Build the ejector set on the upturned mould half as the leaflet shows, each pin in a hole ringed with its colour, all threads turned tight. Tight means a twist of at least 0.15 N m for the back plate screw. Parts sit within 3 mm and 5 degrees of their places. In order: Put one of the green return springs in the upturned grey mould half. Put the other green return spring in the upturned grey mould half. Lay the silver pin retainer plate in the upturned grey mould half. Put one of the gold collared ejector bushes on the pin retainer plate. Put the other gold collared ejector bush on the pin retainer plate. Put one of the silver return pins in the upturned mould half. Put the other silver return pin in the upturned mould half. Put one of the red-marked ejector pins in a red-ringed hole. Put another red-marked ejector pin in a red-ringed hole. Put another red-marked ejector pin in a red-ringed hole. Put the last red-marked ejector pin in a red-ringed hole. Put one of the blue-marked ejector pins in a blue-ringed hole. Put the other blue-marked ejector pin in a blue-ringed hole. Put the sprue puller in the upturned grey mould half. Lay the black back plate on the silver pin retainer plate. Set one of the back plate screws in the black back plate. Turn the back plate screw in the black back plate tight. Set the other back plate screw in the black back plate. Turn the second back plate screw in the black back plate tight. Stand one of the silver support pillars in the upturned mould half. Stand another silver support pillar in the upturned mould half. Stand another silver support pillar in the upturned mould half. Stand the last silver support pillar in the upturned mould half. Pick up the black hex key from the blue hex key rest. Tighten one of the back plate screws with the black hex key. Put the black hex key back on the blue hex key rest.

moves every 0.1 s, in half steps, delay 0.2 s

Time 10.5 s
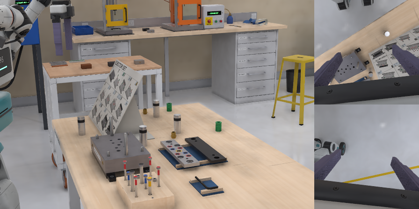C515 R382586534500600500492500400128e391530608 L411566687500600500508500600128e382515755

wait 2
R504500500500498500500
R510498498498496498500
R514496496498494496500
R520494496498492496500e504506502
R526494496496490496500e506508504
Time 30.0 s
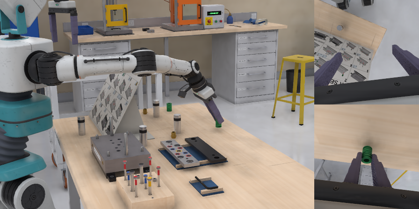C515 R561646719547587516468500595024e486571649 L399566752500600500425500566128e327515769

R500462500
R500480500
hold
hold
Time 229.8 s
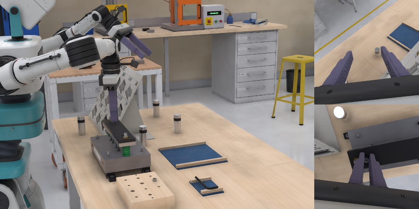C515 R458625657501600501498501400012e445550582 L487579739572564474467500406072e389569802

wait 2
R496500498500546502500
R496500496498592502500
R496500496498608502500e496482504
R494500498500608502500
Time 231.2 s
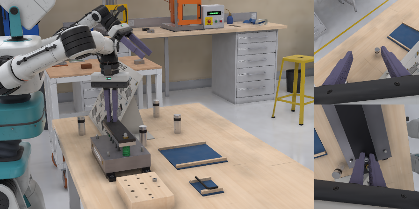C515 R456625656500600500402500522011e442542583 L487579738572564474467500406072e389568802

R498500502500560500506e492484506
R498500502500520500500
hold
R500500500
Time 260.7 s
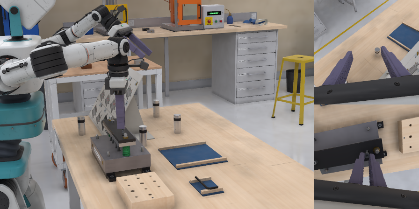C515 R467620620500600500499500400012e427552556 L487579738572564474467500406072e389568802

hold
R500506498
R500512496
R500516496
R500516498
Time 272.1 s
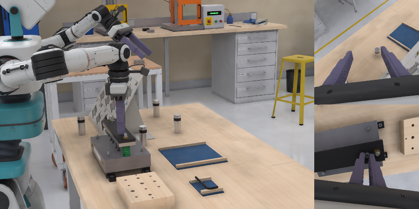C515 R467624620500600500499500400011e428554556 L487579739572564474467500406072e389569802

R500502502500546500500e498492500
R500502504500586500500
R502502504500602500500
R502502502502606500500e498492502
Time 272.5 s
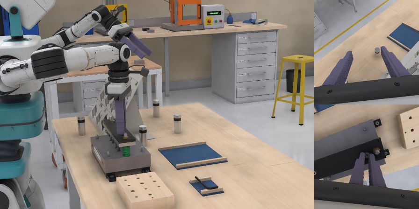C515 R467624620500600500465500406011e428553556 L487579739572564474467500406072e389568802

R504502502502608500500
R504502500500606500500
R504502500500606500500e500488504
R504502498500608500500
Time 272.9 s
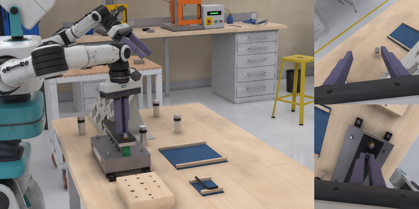C515 R468624621500600501412501453011e428552557 L487579739572564474467500406072e389569802

R504502496500608500500
R504502496500606502500e498488504
R502502494500606502500
R502502494498600500510
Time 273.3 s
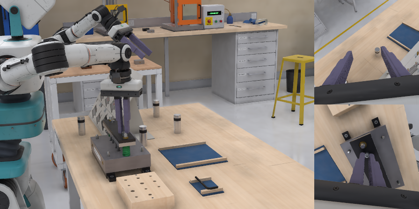C515 R469624621501600501409500541011e428549558 L487579739572564474467500406072e389569802

R500502496498562500506
hold
hold
hold
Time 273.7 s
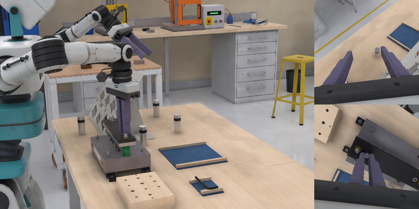C515 R470625621501600500438500579011e428548558 L487579739572564474467500406072e389569802

hold
R500500498500492500500
R498500500500454500500
R498500502500414500500e500504498
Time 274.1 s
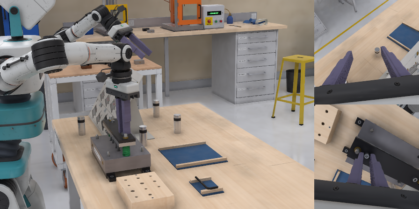C515 R469625621501600500438500578016e428548558 L487579738572564474467500406072e389569802

R498500502500398500500
R496498502500394500500
R494500500500392500500
R494500500500394500500e500506498
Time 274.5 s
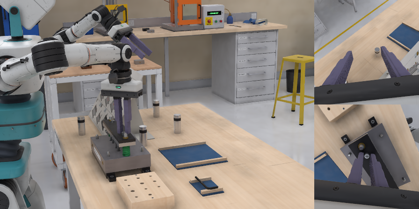C515 R469625621501600501403500526017e428549558 L487579739572564474467500406072e389569802

R496500500500394500500
R496500498500392500500
R496502496500394500500e498506496
R496500496500394500500
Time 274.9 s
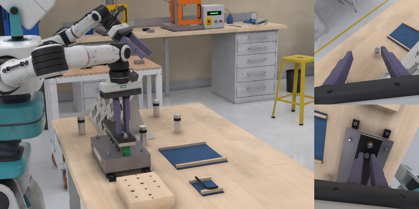C515 R468625621500600501416501446017e428552557 L487579739572564474467500406072e389569802

R496500496500394500500
R498500496500400500483
R500500496498438500500
hold
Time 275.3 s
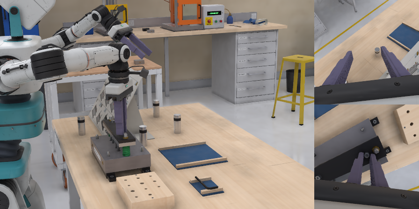C515 R467625620500600501481501402017e427554556 L487579739572564474467500406072e389569802

R500500500500498500500
R500500500500508500500
R500500502500546500500e500488504
R502500504500586500500
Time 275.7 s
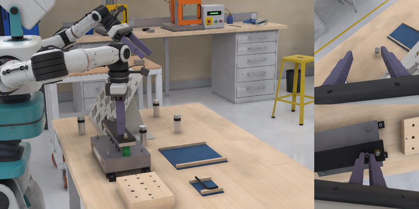C515 R467625620500600500496500400012e428555556 L487579738572564474467500406072e389569802

R502500504500604500500
R504500502500606500500e500490504
R504500502500606500500
R504500500500606500500
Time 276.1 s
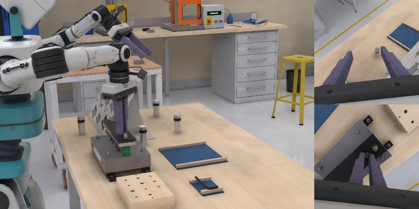C515 R467625621500600501438500421012e428553556 L487579739572564474467500406072e389568802

R504500500500606500500e500490504
R504500498500608500500
R504500496500608500500
R504500496498606500500e500490504
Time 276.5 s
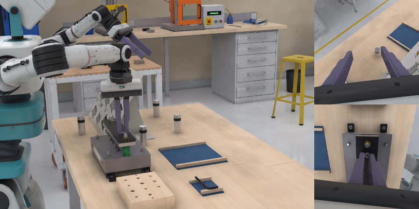C515 R468625621500600501400500491012e428551557 L487579739572564474467500406072e389569802

R502500494498606500500
R502500494498600500510e498486504
R500500496500562500505
hold
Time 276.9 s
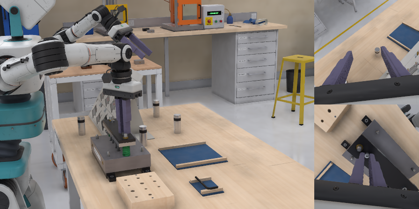C515 R469625621501600500425500566011e428549558 L487579739572564474467500406072e389569802

R500500500500502500500
R502500496498492500500
R502500496498454500500
R498500502500414500500
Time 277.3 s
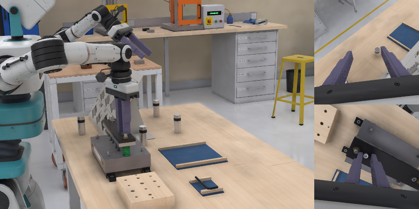C515 R469625621501600501438500578019e427548558 L487579739572564474467500406072e389568802

R496500502500396500500e500506498
R496500502500394500500
R496500502500394500500
R494500500500394500500e500508496
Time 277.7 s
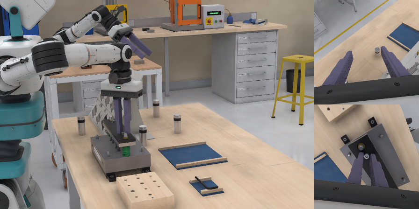C515 R469625621500600500403500525017e428549558 L487579739572564474467500406072e389569802

R496500498500392500500
R496500498500392500500
R496500496500394500500e498506496
R496500496500394500500
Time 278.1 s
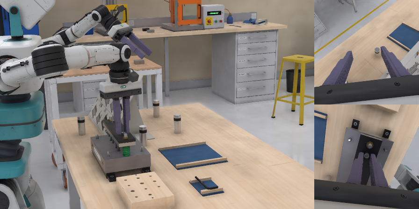C515 R468625621500600501416500446017e428552557 L487579739572564474467500406072e389568802

R496500496500394500500
R498502496500400500483
R500500498500438500500
hold
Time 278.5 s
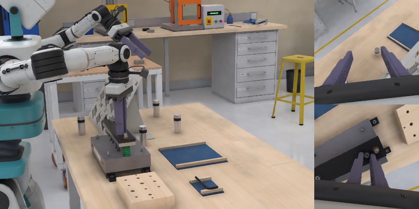C515 R467625620500600501481500402017e427554556 L487579739572564474467500406072e389568802

R500500500e500492504
hold
R500500500500500500500
hold
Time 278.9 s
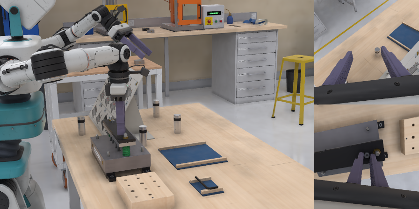C515 R467625620500600500498500400017e427554556 L487579739572564474467500406072e389569802

hold
hold
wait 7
R500500500500546500500
R502500502500592498500
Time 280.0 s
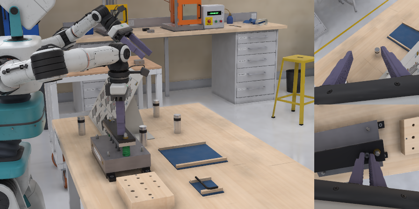C515 R467625620500600500498500400012e427554556 L487579739572564474467500406072e389569802

R502500502498604498500e502488506
R502500502498606500500
R504500500500608500500
R504500500500608500500e500486506
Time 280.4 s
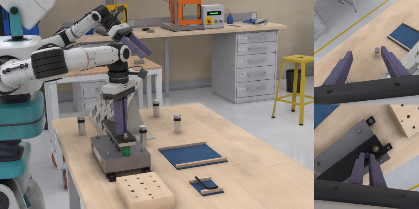C515 R467625621501600500439500421012e428552557 L487579739572564474467500406072e389568802

R504500498498608500500
R504500496498608500500
R504500496500608500500
R502500494500606500500e498488504
